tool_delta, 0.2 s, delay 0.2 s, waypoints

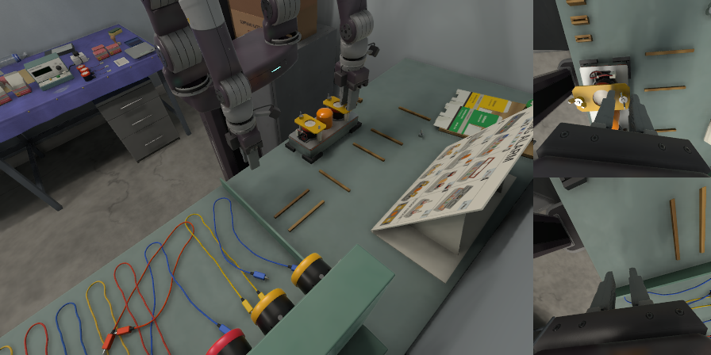R -112 518 514, 0 100 0, 53 0 -85, 27. L 193 502 714, 1 100 0, 43 0 -90, 27. Base. Camera 618, -10 75 65, 99 13 0

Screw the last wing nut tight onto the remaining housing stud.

R501499499500500500500 L509505486500500500500 B500500500
